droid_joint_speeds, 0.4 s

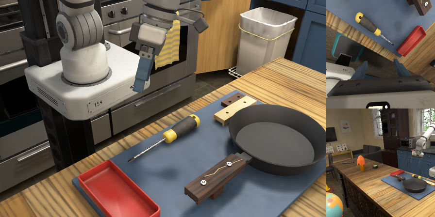R joints 4 4 119 -23 60 -29, 447 -103 155, -4 -33 -94, 60 -76 24, 75. Torso joints 487. Camera 895 -503 508, -57 59 -58, 72 70 0

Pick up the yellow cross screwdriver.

[-0.58, 0.49, -0.18, -0.55, 0.25, -0.18, 0.46, 0.000]
